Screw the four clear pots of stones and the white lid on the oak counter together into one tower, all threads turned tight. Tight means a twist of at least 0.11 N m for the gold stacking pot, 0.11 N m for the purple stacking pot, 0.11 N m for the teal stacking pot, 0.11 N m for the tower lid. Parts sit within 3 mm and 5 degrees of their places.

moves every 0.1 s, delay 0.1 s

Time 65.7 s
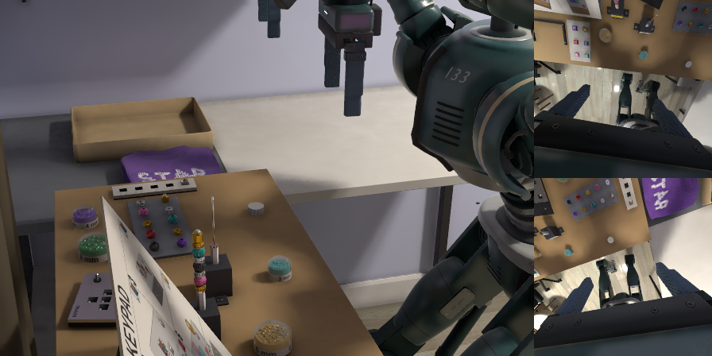C525 R500582584500600500487500599110e543542643 L525585496499600500486500599110e584549454

hold
B501502502
B504507507
B508514514
B512520521
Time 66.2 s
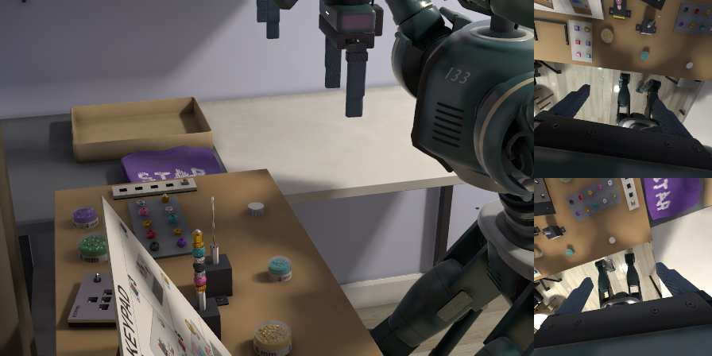C525 R499582579500600500485500599110e540542639 L525585492499600500484500599110e585549450

B515526527
B517530530
B519533533
B519534535
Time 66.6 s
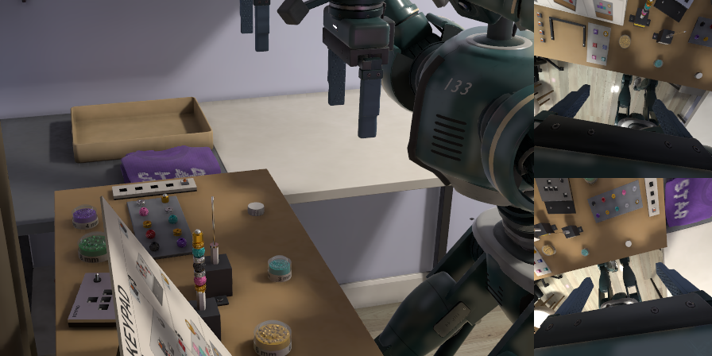C525 R493582556500600500476500597110e529542619 L527585471499600500475500597110e590549435

B519534535
B518533534
B517530531
B514526526
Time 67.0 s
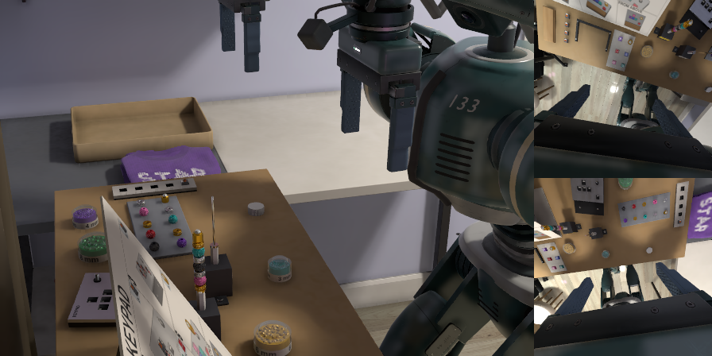C525 R488582529500600500466500594110e518542596 L531585448499600500465500594110e598549419

B511520520
B508513514
B504507508
hold
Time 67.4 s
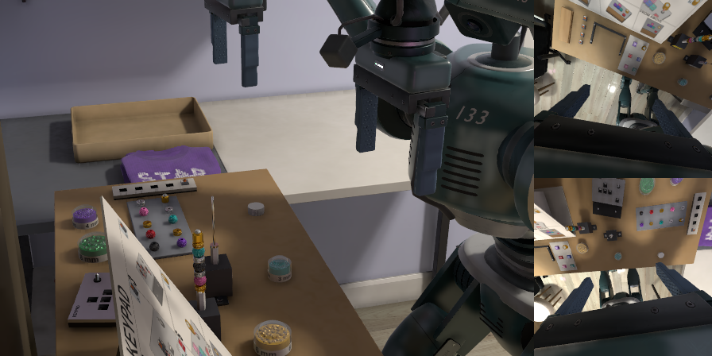C525 R487582516500600501462499592110e514542585 L534585438499600500461500592110e602549412

hold
hold
hold
hold
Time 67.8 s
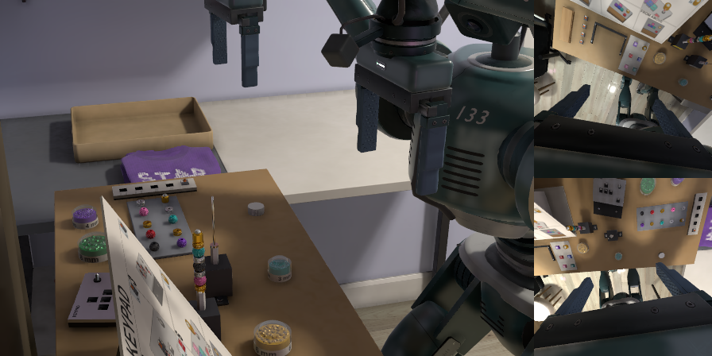C525 R488582517500600500462500592110e514542585 L534585439499600500461500592110e602549412

hold
R500500499
R501503496 L501500498
R502507490500499500500 L502500494
R503515477500498500500 L505500487
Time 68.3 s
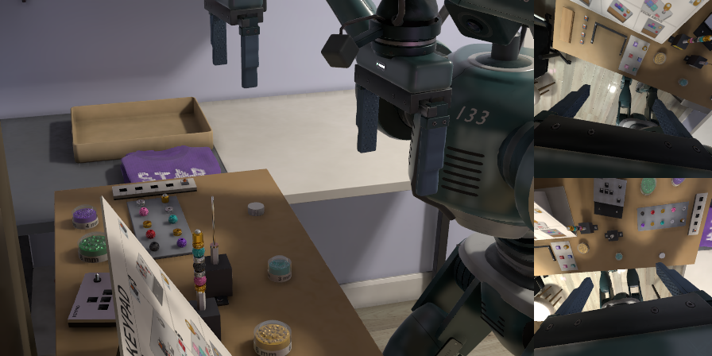C525 R488583516500600500462500592110e513542584 L534585438500600500461500592110e602550412

R504523465500497500464 L507500480
R504530460500497500500e492503467 L508500476
R503534460500496500500e492505466 L509500476
R505537461500496500500e491508465 L509500477
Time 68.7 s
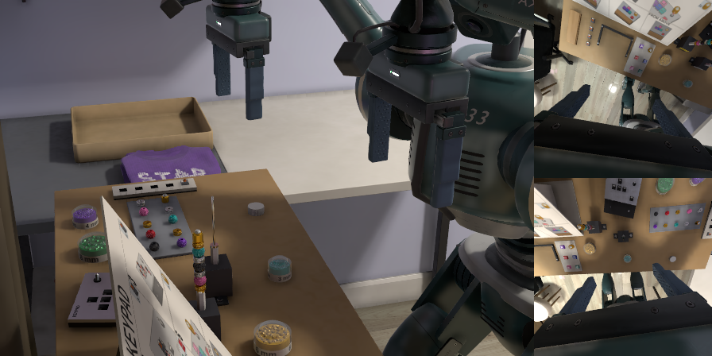C525 R490594501500600501458499591090e510543570 L537585429499600500461500592110e607554408

R507537460499496500500e492510465 L507500479
R511536460499496500500e495511464 L505500485
R513535461499496500500e497512464 L503500493
R513537465499496500500e497514466
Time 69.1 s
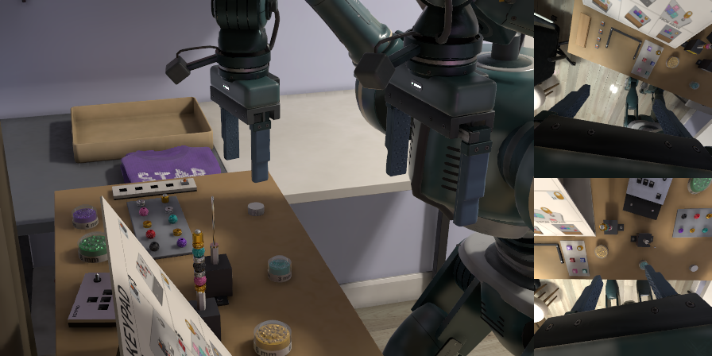C525 R493610484500600501452499588074e508548554 L540585422499600500461500592110e609557406

R512542470500497500500e496516469
R510546478500497500500e495517474
R508549484499496500500e493519479
R505550490499496500500e492520483 L500500500
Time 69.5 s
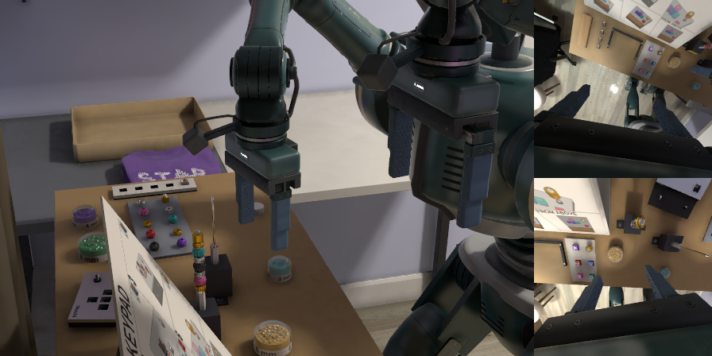C525 R498626472500600501448499585074e506554544 L540585422499600500461500592110e609557406

R503547494e493518485
R502538497500498500500e494515489
R501528499e496511492
R500515500
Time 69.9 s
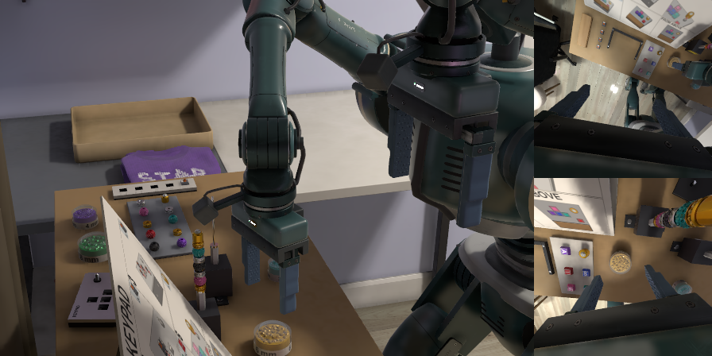C525 R499647469500600500444500583074e503563537 L540585422499600500461500592110e609557406

R500507500
R500502500
hold
hold
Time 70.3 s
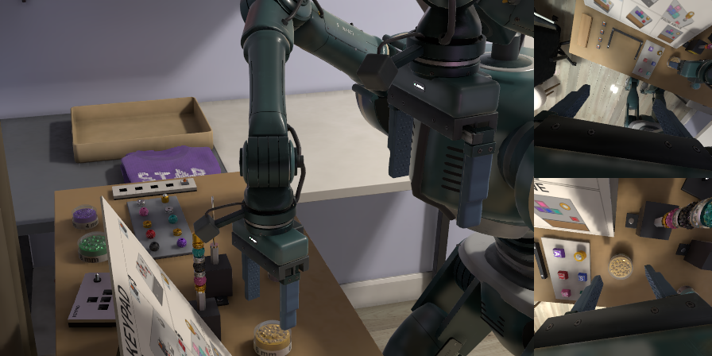C525 R499650469500600500444500583074e503563536 L540585422499600500461500592110e609557406

R500500500
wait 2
R501504499
R502509498
R503515498
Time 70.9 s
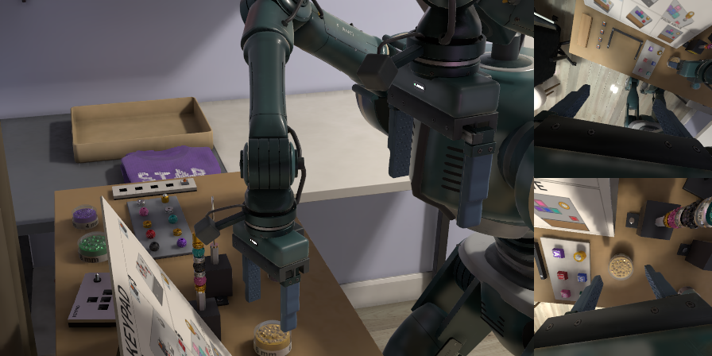C525 R500652469500600500444500583074e503564535 L540585422499600500461500592110e609557406

R503519498499500499500
R502520499
R500516500500500500484e492514499
R500510500
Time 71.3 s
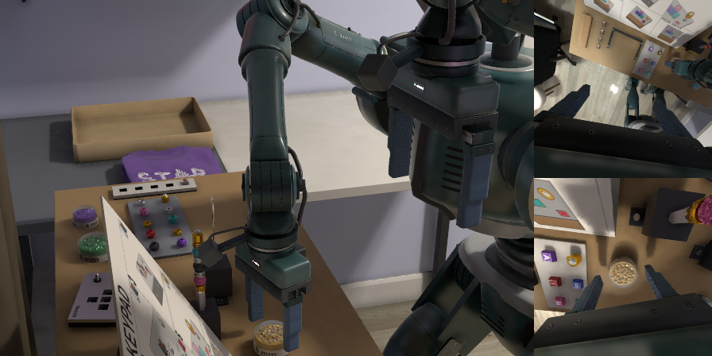C525 R501659468501600500444501583074e502568534 L540585422499600500461500592110e609557406

R500506500
hold
hold
hold
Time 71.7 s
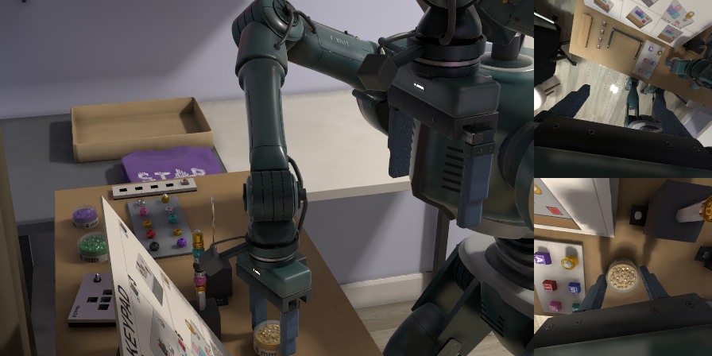C525 R501662468500600500444500583058e500571534 L540585422499600500461500592110e609557406

R500500500500500500483
hold
hold
hold
hold
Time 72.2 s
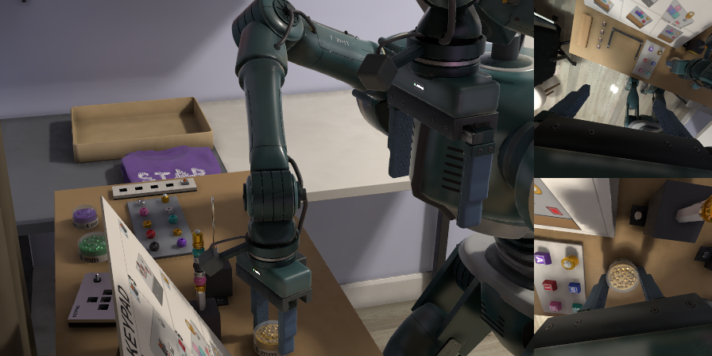C525 R501662468500600500444500583049e500571534 L540585422499600500461500592110e609557406

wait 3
R500496500
R500491501
R499480504500501500500
R498470509500502500500
R497465521500503500500
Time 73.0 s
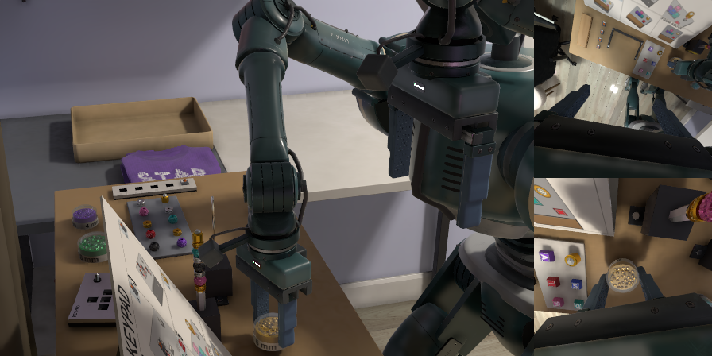C525 R500656469500600500445500583049e500566537 L540585422499600500461500592110e609557406

R496467535500503500500
R493474545500504500500e500475544
R491481551501504500500e500479548
R488486554501504500500e499485552
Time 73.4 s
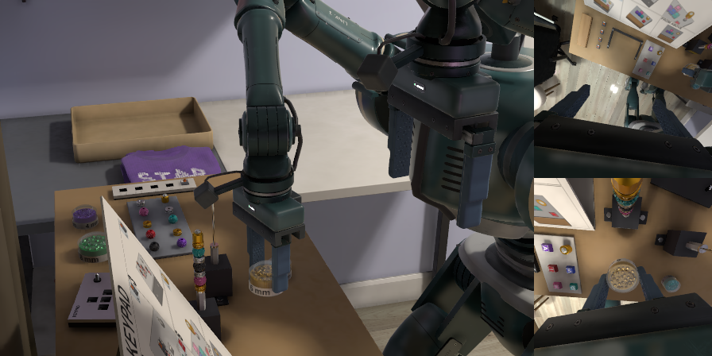C525 R498643485500600499449501586049e499556556 L540585422499600500461500592110e609557406

R485490556501504500500e500491554
R480493555501504499500e498500555
R474495551501504500500e492513556
R465496544501504500500e488523550
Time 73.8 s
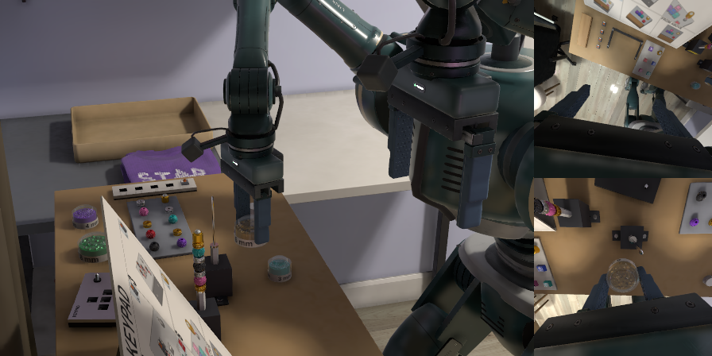C525 R491638509500600499454501589049e498556581 L540585422499600500461500592110e609557406

R458498537500504500500e488529541
R451500528500504500500e490527527
R446502521501504501500
R443504515501504501500
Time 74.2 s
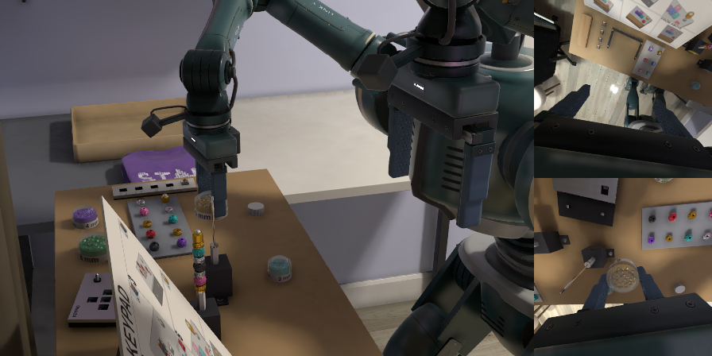C525 R475638522501600499459501591049e494565592 L540585422499600500461500592110e609557406

R442505512500504501500e487522495
R442506510500504501500
R442508509500504501500
R443508506500504501500
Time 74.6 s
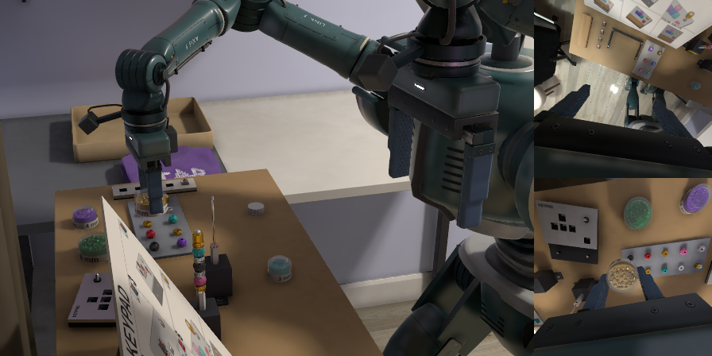C525 R450640528501600500465501594049e489574591 L540585422499600500461500592110e609557406

R447509505500504501500
R459511504
R474512502500501501500
R487509500
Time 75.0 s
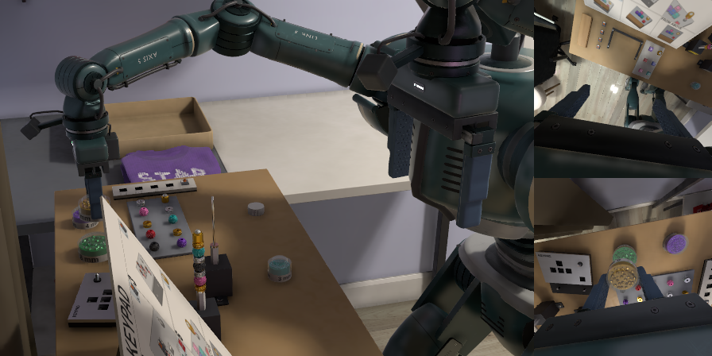C525 R428644531501600500470501595049e484582580 L540585422499600500461500592110e609557406

R496505499
hold
hold
hold
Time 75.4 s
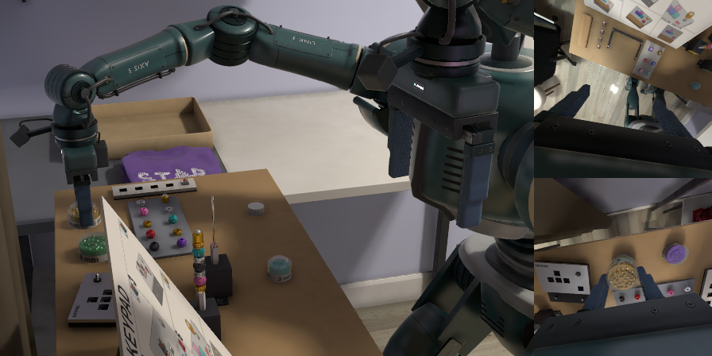C525 R425646531500600500470500595049e483584578 L540585422499600500461500592110e609557406

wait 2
R502503500
R504506501
R507510501
R507513501
R505513501
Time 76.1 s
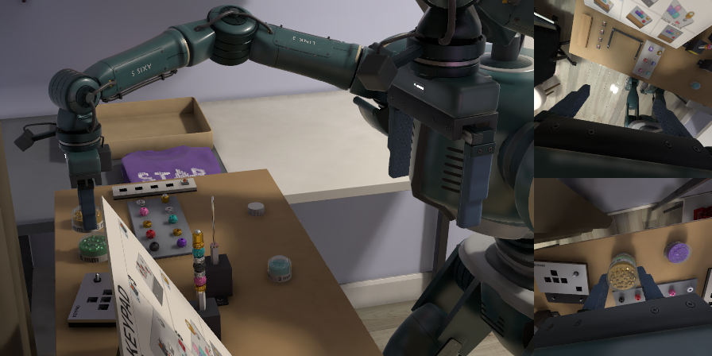C525 R427649531500600500470500595049e483585580 L540585422499600500461500592110e609557406

R502512500
R501510500
R500509500e498507501
R500506500e499506502
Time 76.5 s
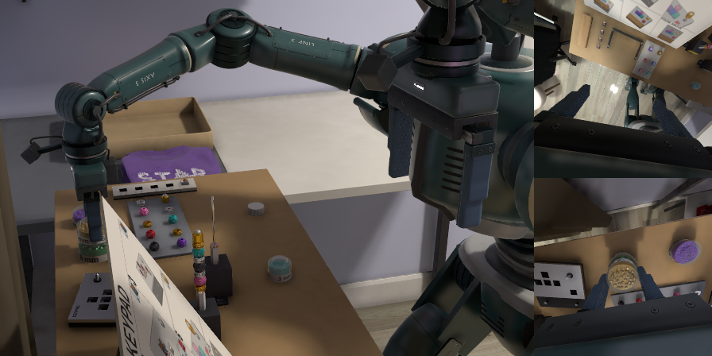C525 R428654532500600500470500595049e483586581 L540585422499600500461500592110e609557406

R500505500501503500500
R500506500501513500500
R500506501500525500500
R500506501500539499500
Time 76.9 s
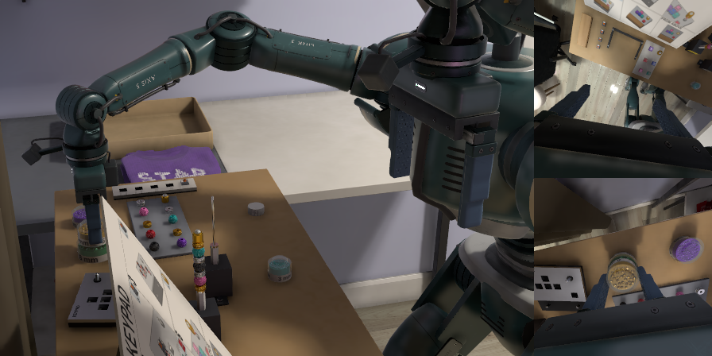C525 R428655531500600500478500598049e483588581 L541585422499600500461500592110e609557406

R500506501501550499500
R500506501500554499500
R500506501500556499500
R500506502500556499500
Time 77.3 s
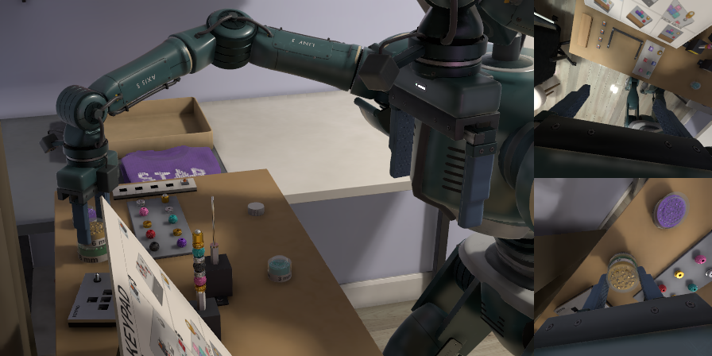C525 R428655531499600500553501585049e483586580 L541585422499600500461500592110e609557406

R500506502500555499500
R501506502500556499500
R501506502500556499500e498504500
R501506502500556498500e499506502
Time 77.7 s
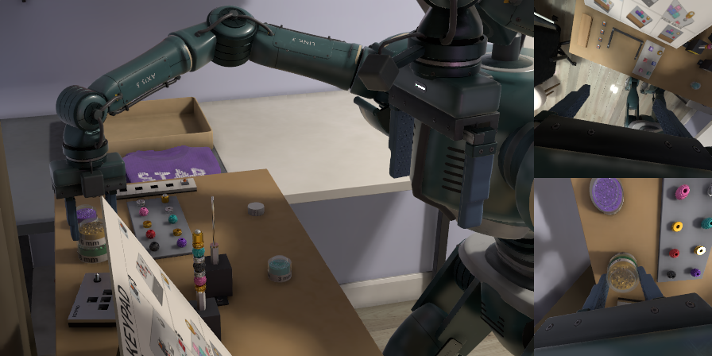C525 R428655531499600500596501529049e483585580 L541585422499600500461500592110e609557406

R501505502499556499500
R501506502499556499500
R501506501500556499500e499504500
R501506501500556498500
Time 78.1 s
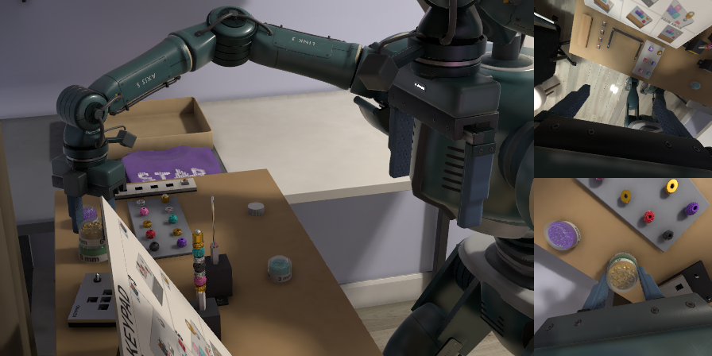C525 R428655531499600500586501449049e483585580 L541585422499600500461500592110e609557406

R501506501499555499500
R502505501499555499500
R502505500500556499500e499504501
R501506500500556499500
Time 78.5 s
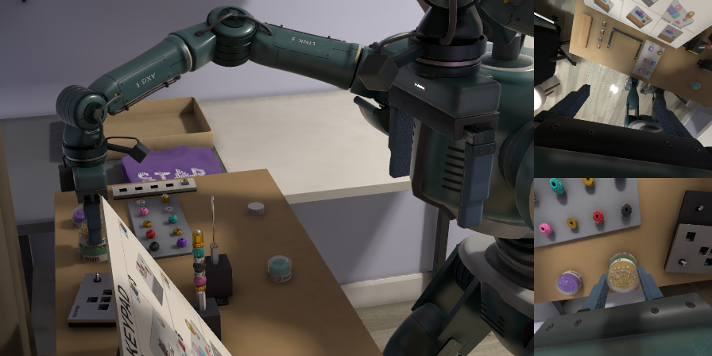C525 R428655532499600500520500402049e483585580 L541585422499600500461500592110e609557406

R500505501499556499500
R500505500499556500500e500502502
R500505500500556500500e500503502
R500505500500556500500
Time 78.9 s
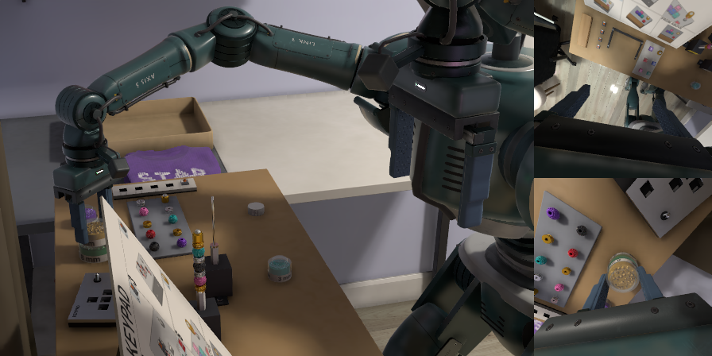C525 R428655532500600500433500426049e483586580 L541585422499600500461500592110e609557406

R500505500499555500500
R500505499500555500500e500503501
R499505499500554500500
R499505500500544500500
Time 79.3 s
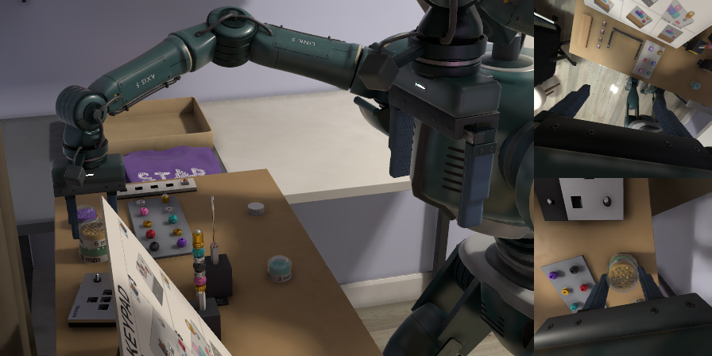C525 R428655532500600500401500488049e483586580 L541585422499600500461500592110e609557406

R499504500500532501500
R499504500500517501500
hold
hold
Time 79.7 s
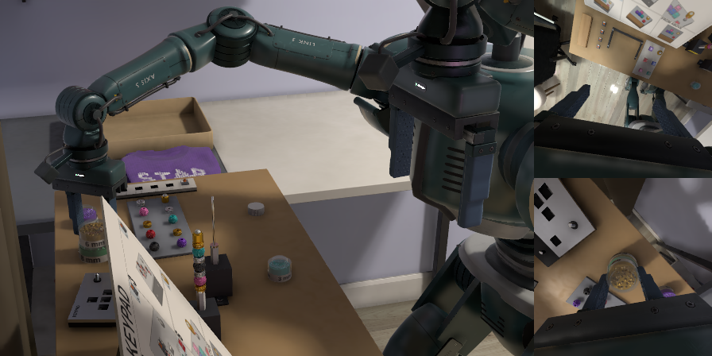C525 R428655532501600500406501535049e483586580 L541585422499600500461500592110e609557406

R499502500500501501500
R499501500500501501518
hold
hold
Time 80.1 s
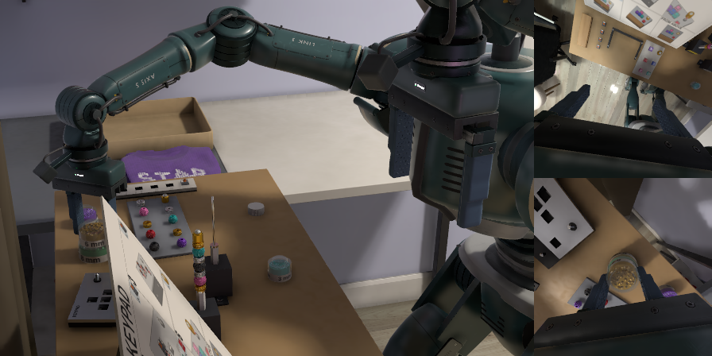C525 R428655532500600500407500537051e483585580 L540585422499600500461500592110e609557406

hold
R500499500500498500500
R500498500500492500500
R500497500500483500500
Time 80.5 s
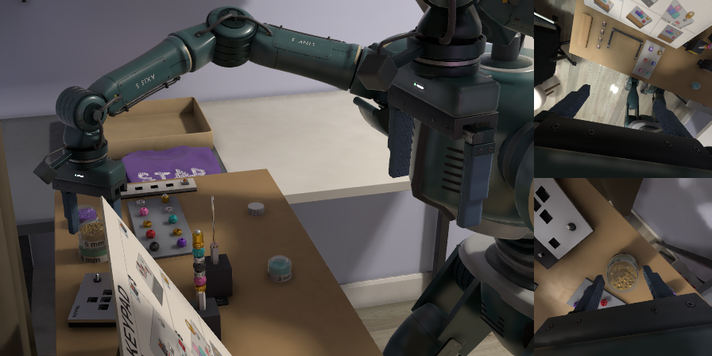C525 R428655532500600500406500534067e483585580 L540585422499600500461500592110e609557406

R500499500500471500500
R500500500501461501500
R500500500500454501500
R500500500500449500500
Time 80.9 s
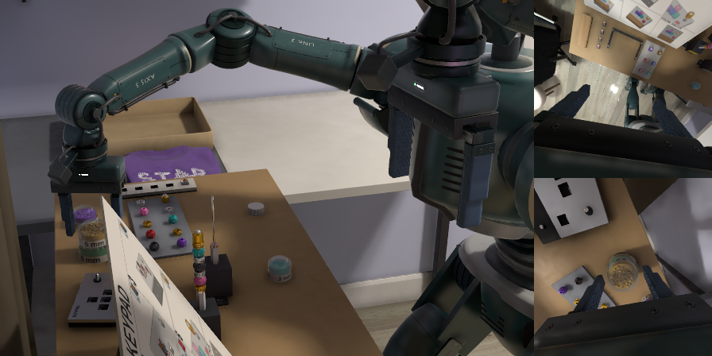C525 R428654531500600500401500487067e483587581 L540585422499600500461500592110e609557406

R500500500500447500500
R500500500500447500500
R500500500500448501500e500501502
R500500500500448501500
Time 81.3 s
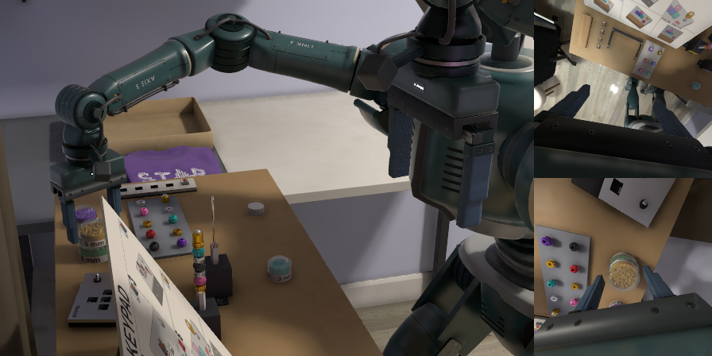C525 R428654532500600500439500421067e482589582 L540585422499600500461500592110e609557406

R500500500500447500500
R500501500500448500500
R500500500500447501500
R500500500500448501500
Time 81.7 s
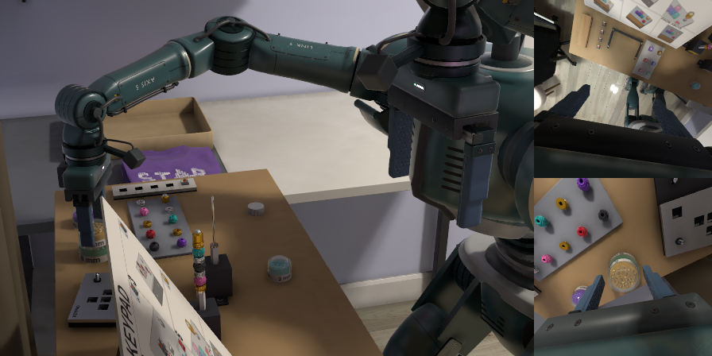C525 R428655532500600500504500400067e482590582 L540585422499600500461500592110e609557406

R500500500500447500500
R500500500500448500500e500501500
R500500500500447500500
R500500500500447501500
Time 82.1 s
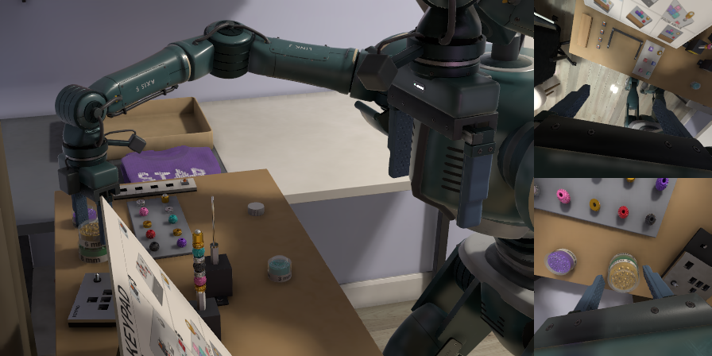C525 R428654532500600500580500439067e482592583 L540585422499600500461500592110e609557406

R500501500500448501500
R500500500500447500500
R500500500500447500500
R500500500500448501500
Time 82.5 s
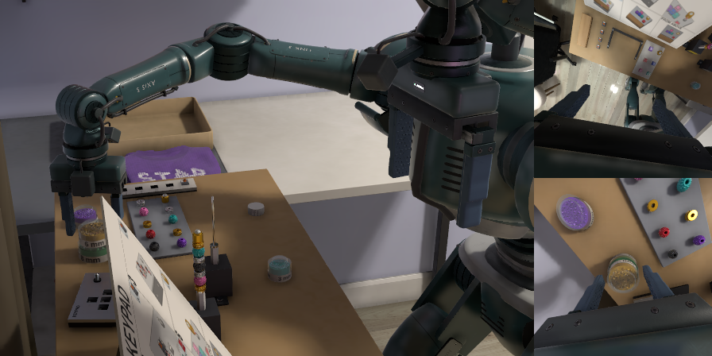C525 R428654532500600500600500504067e482593583 L540585422499600500461500592110e609557406

R500500500500456501500e500498500
R500500500500466500500
R499499499500480500500
R500500500
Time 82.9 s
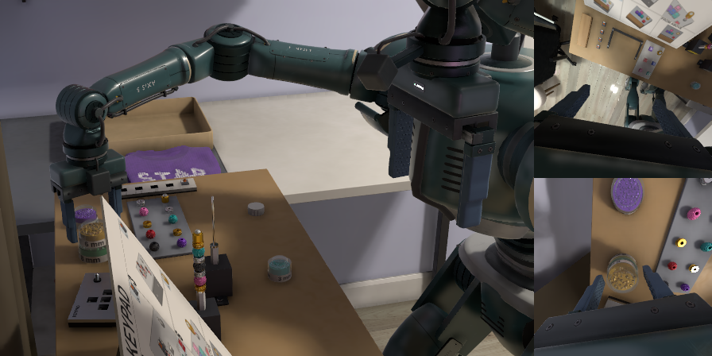C525 R428654532500600500576500565067e482593583 L540585422499600500461500592110e609557406

hold
R500500500500500500474
hold
hold
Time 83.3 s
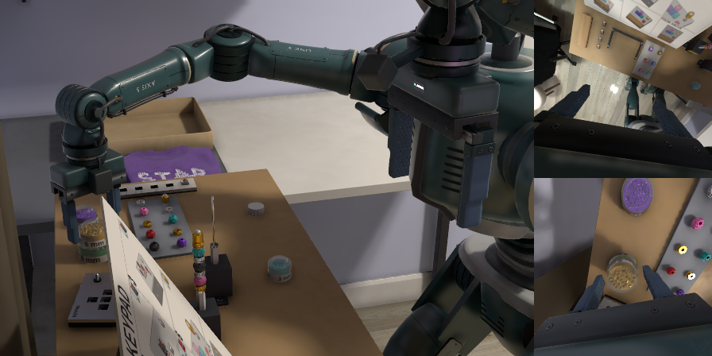C525 R428654532500600500572500569060e482593583 L540585422499600500461500592110e609557406

hold
hold
hold
R500502500500501500500
R500508500500506500500
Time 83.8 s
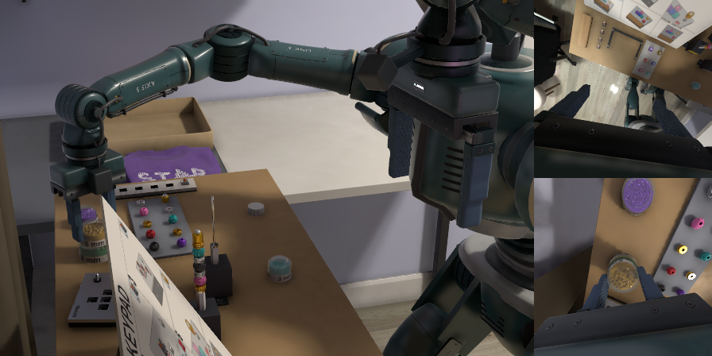C525 R428654532500600500572500569049e482593583 L540585422499600500461500592110e609557406

R500515500500513500500
R500516500500524500500
R500517500500535499500
R500517500500544499500
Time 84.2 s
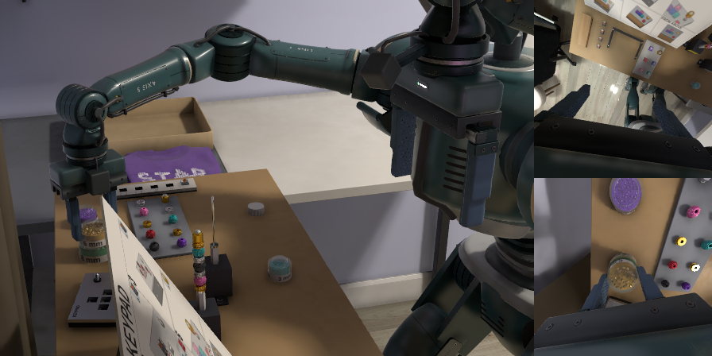C525 R428654532499600500584501554049e482594583 L541585422499600500461500592110e609557406

R500516500500549499500
R500516500500552499500
R500516500500552499500
R500516500500551499500
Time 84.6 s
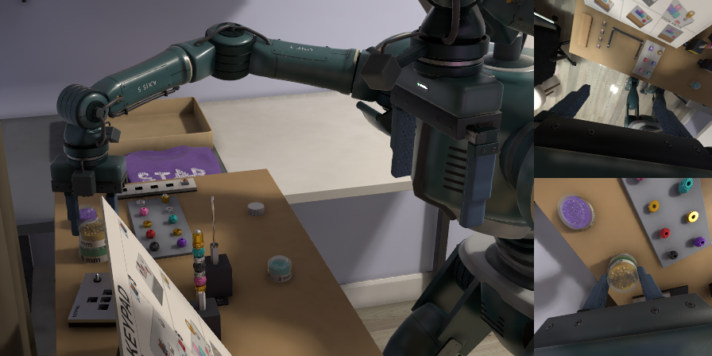C525 R428654532499600500597501477049e482593583 L541585422499600500461500592110e609557406

R499516500500552499500e500500498
R499516500500553498500
R499516500500553498500
R499516500500552499500
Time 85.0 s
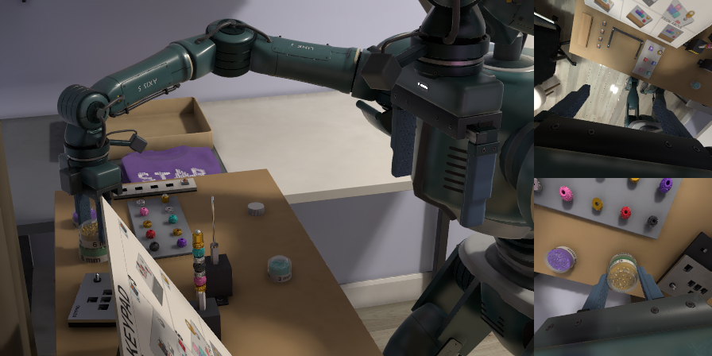C525 R428655532499600500562501421049e482591582 L541585422499600500461500592110e609557406

R499516501500551499500
R499516501500552499500
R499516501499552499500
R499516501499553499500e499500498
